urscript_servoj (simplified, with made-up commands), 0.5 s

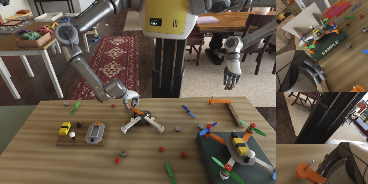R joints 62 40 -111 90 -64 47 66, 343 -117 861, 0 0 -100, -90 44 0, 14, tips 16 33 134, 25 64 135, 6 64 135, -12 46 60. L joints -37 90 -72 136 -62 -67 135, 98 386 972, 0 0 -100, -96 -29 0, 32, tips 15 -26 134, 25 -74 135, 7 -75 135, -11 -43 71. Torso joints 918. Base. Camera 1029 220 1532, -74 -31 -59, -37 93 -3
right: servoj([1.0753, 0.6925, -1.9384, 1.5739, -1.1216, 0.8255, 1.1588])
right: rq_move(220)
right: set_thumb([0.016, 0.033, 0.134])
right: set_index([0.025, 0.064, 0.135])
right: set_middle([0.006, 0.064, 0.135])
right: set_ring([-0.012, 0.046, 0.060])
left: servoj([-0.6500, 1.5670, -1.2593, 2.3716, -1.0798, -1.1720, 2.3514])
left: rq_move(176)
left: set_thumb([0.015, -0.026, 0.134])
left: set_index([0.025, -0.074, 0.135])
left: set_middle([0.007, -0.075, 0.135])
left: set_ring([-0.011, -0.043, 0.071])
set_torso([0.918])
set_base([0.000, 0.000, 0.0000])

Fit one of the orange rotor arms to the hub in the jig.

right: servoj([1.0710, 0.6886, -1.9393, 1.5679, -1.1227, 0.8235, 1.1575])
right: rq_move(255)
right: set_thumb([0.016, 0.046, 0.130])
right: set_index([0.024, 0.058, 0.133])
right: set_middle([0.006, 0.057, 0.133])
left: servoj([-0.6429, 1.5530, -1.2571, 2.3583, -1.0730, -1.1653, 2.3467])
left: set_thumb([0.014, -0.026, 0.134])
left: set_index([0.026, -0.075, 0.136])
left: set_ring([-0.011, -0.044, 0.070])
set_base([0.000, 0.000, 0.0002])
